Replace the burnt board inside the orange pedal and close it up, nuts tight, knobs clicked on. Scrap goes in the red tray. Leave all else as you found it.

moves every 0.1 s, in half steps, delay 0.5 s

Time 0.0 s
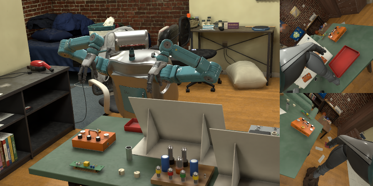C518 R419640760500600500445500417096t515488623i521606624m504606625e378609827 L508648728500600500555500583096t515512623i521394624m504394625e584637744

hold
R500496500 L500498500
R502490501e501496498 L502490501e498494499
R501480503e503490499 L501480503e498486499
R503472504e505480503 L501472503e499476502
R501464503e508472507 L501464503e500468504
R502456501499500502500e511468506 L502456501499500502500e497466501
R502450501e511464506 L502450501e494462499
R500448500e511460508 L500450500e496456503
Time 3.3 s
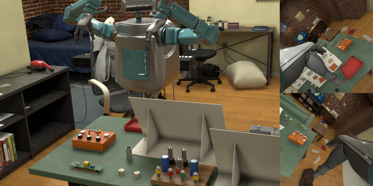C518 R419584760499600500445499417096t515488623i521606624m504606625e390561836 L508593729499600500555501583096t515512623i521394624m504394625e582588749

R498468499e503464504 L499468497e498464504
R498476499e503472504 L499476497e499474502
R498486499e501484503 L500486500e496490500
L500494500e495502497
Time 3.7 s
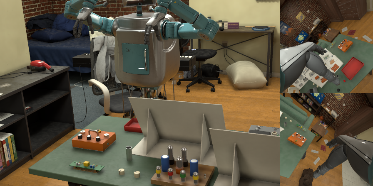C518 R419575760500600500445500417096t515488623i521606624m504606625e392551837 L508584728499600500555501583096t515512623i521394624m504394625e581579749

L498498499
hold
hold
hold
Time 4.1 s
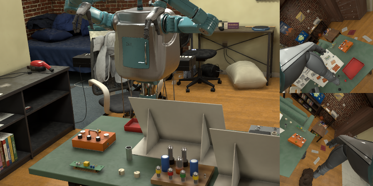C518 R419570760500600500445500417096t515488623i521606624m504606625e392545838 L508578728500600500555500583096t515512623i521394624m504394625e580573750

hold
hold
Ri501500500m501500500
Ri502500500
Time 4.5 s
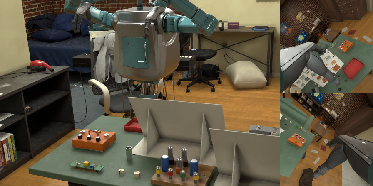C518 R419570760500600500445500417096t515488623i521606624m504606625e392545838 L508578728500600500555500583096t515512623i521394624m504394625e580574749

Rm502500500
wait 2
Ri501500500
hold
R499500502t500502501i500495501m500498500
R491512513t500507501i500489501m500492500
R478528529t500512501i500486501m500488500
R462546545t500513501i500488500m500488500
R450556559i500489500m500488500
R446564566t500505499i500489500m500488500
R445566568t500503498i500489500m500488500
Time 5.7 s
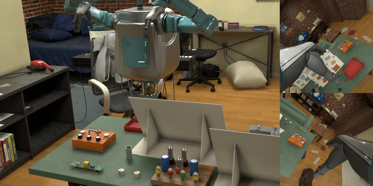C518 R419570760500600500445500417096t515489623i524602625m506605625e391545839 L508578728500600500555500583096t515512623i521394624m504394625e580574749

R447568569t500508499i500489500m500488500
R444568570t500510500i500489500m500488500
R444568570t500511500i500495500m500490500
R445566568t500511500i500496500m500495500
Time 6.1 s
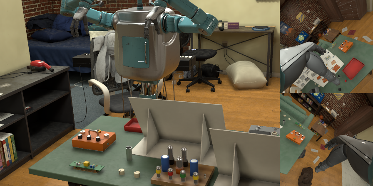C518 R410581771500600500445500417070t515503626i524586626m506590625e380553851 L508578728500600500555500583096t515512623i521394624m504394625e580574749

R445566568500502500500t500511500m500497500
R445568568t500509499i500493499m500494499
R445568568t499500500i500499500m500499500
R444568570t500501500m500499500
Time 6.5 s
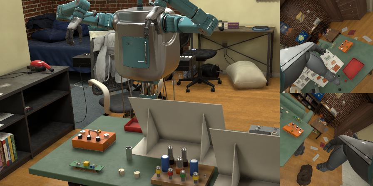C518 R398595786500600500445500417047t515511624i524572626m506575625e370563869 L508578728500600500555500583096t515512623i521394624m504394625e580574749

R444568570m500502500
R445566568
R447566569
R444568570502502501500
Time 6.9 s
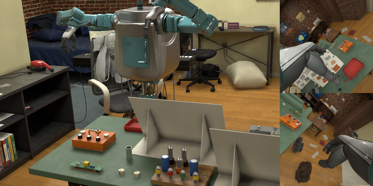C518 R386610800500600499444499417029t515523624i524567625m506568625e368573890 L508578728500600500555500583096t515512623i521394624m504394625e580574749

R444568570
R445568568
R445566568
R445566568
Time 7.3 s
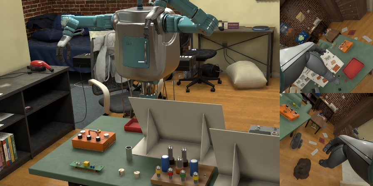C518 R374625815500600500444500417031t515523624i524569626m506570625e373578910 L508578728500600500555500583096t515512623i521394624m504394625e580574749

R446564566e524502536
R450560562e520504527
R463546548
R473532533500502500500
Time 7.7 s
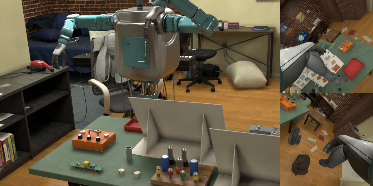C518 R362639830500600500443500418031t515523624i524569626m506570625e380579924 L508578728500600500555500583096t515512623i521394624m504394625e580574749

R486516517
hold
hold
hold
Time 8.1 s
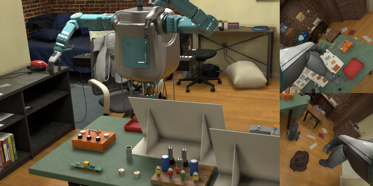C518 R352651842500600500443500417031t515523624i524569626m506570625e384580929 L508578728500600500555500583096t515512623i521394624m504394625e580574749

R500500500 B501500502
B503501508
B506502517
B510504527
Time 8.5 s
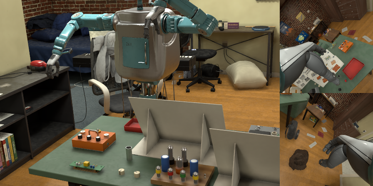C518 R349656847500600500443500418031t515523624i524569626m506570625e385579930 L508578728500600500555500583096t515512623i521394624m504394625e579574749

B514505536
B518506544
B520507551
B523508558
B525509565
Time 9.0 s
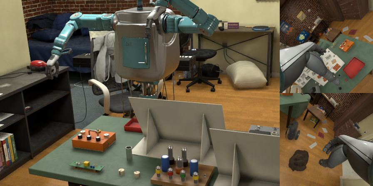C518 R349656840500600500446500416031t515523624i524569626m506570625e381579921 L512578727500600500552500585096t515512623i521394624m504394625e584574750

B526510570
B528510573
B529511576
B530512578
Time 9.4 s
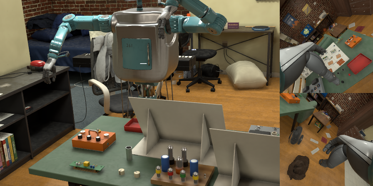C518 R351656809500600500459500409031t515523624i524569626m506570625e370579893 L529578721500600500539500592096t515512623i521394624m504394625e598574756

B530512578
B529511577
B528511575
B528510573
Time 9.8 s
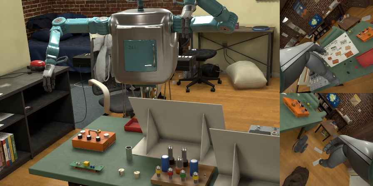C518 R363656765500600500480500402031t515523624i524569626m506570625e363579849 L556578718500600500518500598096t515512623i521394624m504394625e616574768

B526509569
B524509563
B522508557
B519507550
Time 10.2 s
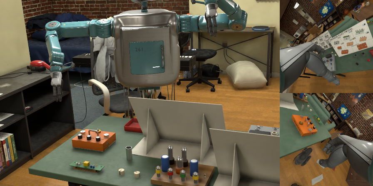C518 R388656720500600500504500400031t515523624i524569626m506570625e367579803 L586578722500600500493500600096t515512623i521394624m504394625e632574784

B516506542
B513504534
B510503525
B506502516
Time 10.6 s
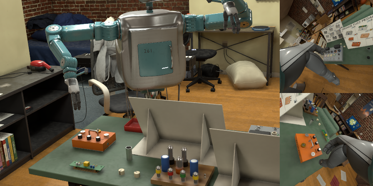C518 R416656688500600500525500403031t515523624i524569626m506570625e379579766 L610578731500600500473500596096t515512623i521394624m504394625e642574801

B503501507
hold
hold
hold
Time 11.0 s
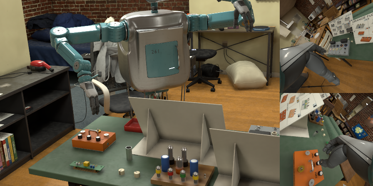C518 R437656672500600500537500407031t515523624i524569626m506570625e388579747 L624578739500600500461500592096t515512623i521394624m504394625e646574811

hold
R496512495500516500500
R490528490500536500500
R486542483500556500500
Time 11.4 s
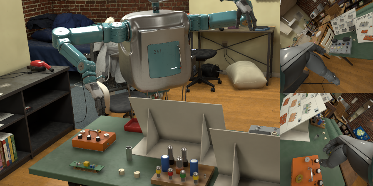C518 R440656669500600500538500408031t515523624i524569626m506570625e389579745 L626578740500600500459500591096t515512623i521394624m504394625e646574812

R481552481500570500500
R480556478498574499500
R479552480497570501500
R484540484499554502500
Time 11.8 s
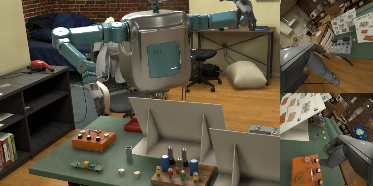C518 R439657669500600500534500406031t515523624i524569626m506570625e389579744 L626578740500600500459500591096t515512623i521394624m504394625e646574812

R490526490500538500500
R496514495500520500500
hold
hold
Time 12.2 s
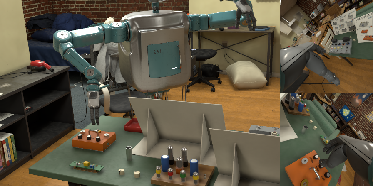C518 R435669665500600500482500402031t515523624i524569626m506570625e395584732 L626578740500600500459500591096t515512623i521394624m504394625e646574812

hold
hold
hold
hold
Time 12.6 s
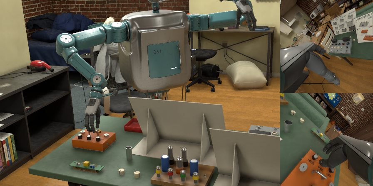C518 R433673663500600500459500409031t515523624i524569626m506570625e398585727 L626578740500600500459500591096t515512623i521394624m504394625e646574812

R509516496
R516530491500498500500
R516536491
R510532494
R505528498
R503524499
R500516500
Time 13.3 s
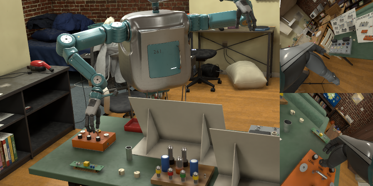C518 R435676662500600500459500409031t515523624i524569626m506570625e400587725 L626578740500600500459500591096t515512623i521394624m504394625e646574812

hold
hold
hold
Rt500506500i500494500m500495500
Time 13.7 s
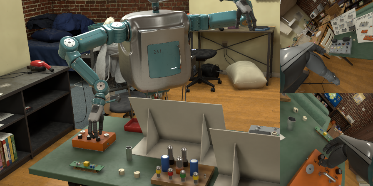C518 R437682661500600500460500408031t515523624i524569626m506570625e403589721 L626578740500600500459500591096t515512623i521394624m504394625e646574812

Rt500512500i500488500m500489500
Rt500512500i500491500m500489500
Rt500504500i500493500m500495500
Rt500504498i500496498m500499499
Rt501514495i499492497m500495497
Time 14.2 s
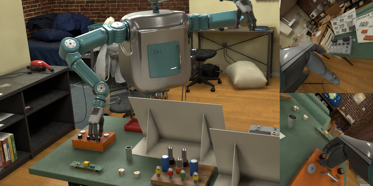C518 R437684661500600500460500408029t515524624i524568626m506569625e403590721 L626578740500600500459500591096t515512623i521394624m504394625e646574812

Rt502523491i498489495m500490495
Rt503526491i497488496m500489495
R500494500
R501488498t502524491m499489495
R501476498
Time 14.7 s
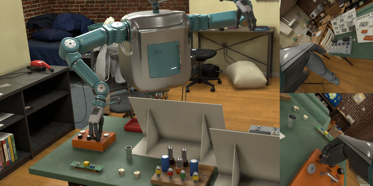C518 R437684661500600500460500408016t515530625i524560626m506562625e403590721 L626578740500600500459500591096t515512623i521394624m504394625e646574812

R501460498i498487495
R501458503i499492497m500491496
R499464502t502510496m500496499
R500476500t499489505i501504502m501505504
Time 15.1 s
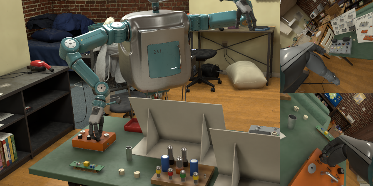C518 R437683661500600500460500408013t516532624i524560626m507561625e403589721 L626578740500600500459500591096t515512623i521394624m504394625e646574812

Rt500494503i500501501m500504503
Rt499491504i500504501m500504503
hold
hold
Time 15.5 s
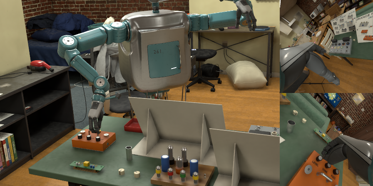C518 R437675661500600500460500408000t516546620i523553624m506553621e400587724 L626578740500600500459500591096t515512623i521394624m504394625e646574812

Rt500499500
Rm500501500
R492500502t500494500i500506500m500506500
R480498507t500488500i500512500m500512500
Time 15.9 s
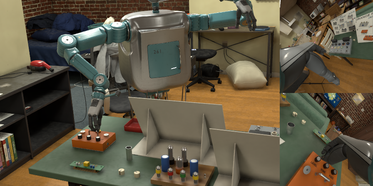C518 R437674661500600500460500408005t515537624i523557625m506557625e399586725 L626578740500600500459500591096t515512623i521394624m504394625e646574812

R480498507m500511500
hold
hold
hold
hold
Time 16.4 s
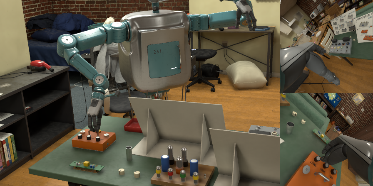C518 R435674662500600500460500408017t515531624i523563625m506563625e398586726 L626578740500600500459500591096t515512623i521394624m504394625e646574812

hold
hold
R508520498
R515540494
